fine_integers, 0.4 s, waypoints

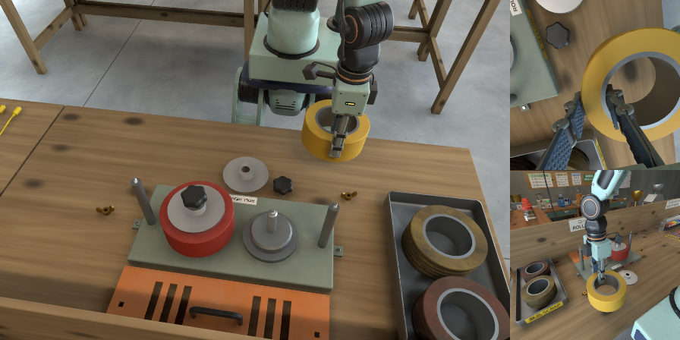R 323 131 136, 1 0 -100, -100 0 -1, 31. Base. Camera 909 30 729, -63 -9 -77, -15 99 1
32267,13067,13626,-22187,22123,-95,3059,0,0,0

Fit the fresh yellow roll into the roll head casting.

38512,10203,19991,-22205,22155,-18,1906,0,7,2
